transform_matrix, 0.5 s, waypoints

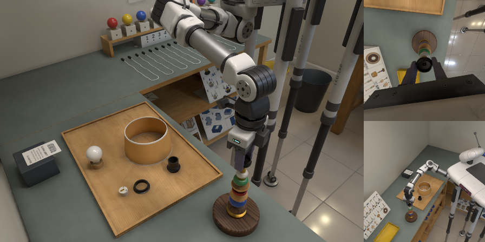R 368 537 240, 0 0 -100, -72 -70 0, 37. Base. Camera 580 1016 762, -10 -78 -61, -99 14 -3
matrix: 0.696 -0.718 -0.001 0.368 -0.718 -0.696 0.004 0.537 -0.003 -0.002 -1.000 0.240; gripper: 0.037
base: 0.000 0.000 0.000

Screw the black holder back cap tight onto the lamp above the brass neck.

matrix: 0.696 -0.718 -0.001 0.368 -0.718 -0.696 0.004 0.538 -0.003 -0.002 -1.000 0.240; gripper: 0.047
base: -0.001 0.000 0.000
